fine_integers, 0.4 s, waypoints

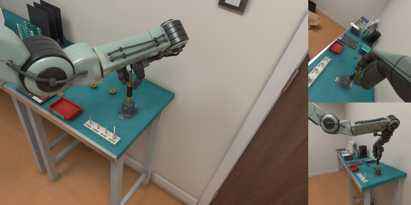R 616 -300 151, 0 0 -100, 44 90 0, 22, tips 20 35 148, 31 76 149, 8 77 149, -14 49 72. Camera -31 -483 702, 72 10 -69, 25 -96 13
61580,-30015,15145,-7045,-30612,-19,2179,2037,3544,14802,3106,7587,14934,760,7680,14912,-1369,4903,7242

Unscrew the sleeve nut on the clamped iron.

61487,-29973,15090,-15218,-27449,16,2372,1956,3495,14876,3105,7750,15033,760,7718,14909,-1343,4843,7924
